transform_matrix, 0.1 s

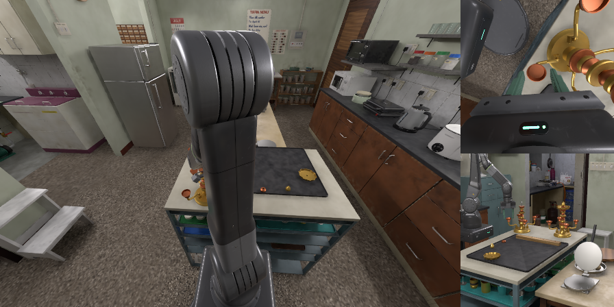R 347 94 119, 2 2 -100, 76 65 3, 53. Base. Camera -83 8 679, 79 6 -61, 7 -100 0
matrix: -0.648 0.762 0.016 0.347 0.762 0.647 0.022 0.094 0.007 0.026 -1.000 0.119; gripper: 0.053
base: 0.000 0.000 0.000

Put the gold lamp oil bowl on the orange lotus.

matrix: -0.644 0.765 -0.001 0.356 0.765 0.644 0.011 0.068 0.009 0.006 -1.000 0.145; gripper: 0.057
